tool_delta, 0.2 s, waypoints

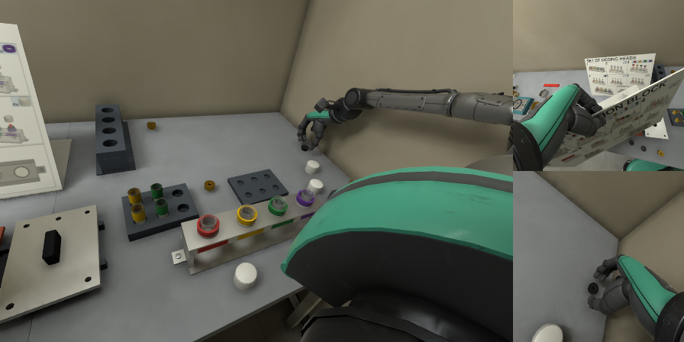R 237 356 618, -1 100 0, -39 0 92, 39, tips 15 20 124, 24 73 125, 6 74 125, -10 40 66, -22 39 60. L -415 -56 15, 29 94 19, 82 -14 -56, 0, tips 15 -37 124, 21 -48 125, 4 -49 123, -13 -47 121, -28 -49 109. Base. Head -52 32. Camera 392, 12 63 77, 98 -18 0

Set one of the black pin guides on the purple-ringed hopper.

R497504503500500507499t500501500i500500500m500500500r500500500l501500500 L500500499t505462479i497532480m500504498r502506497l500500500 B500500500
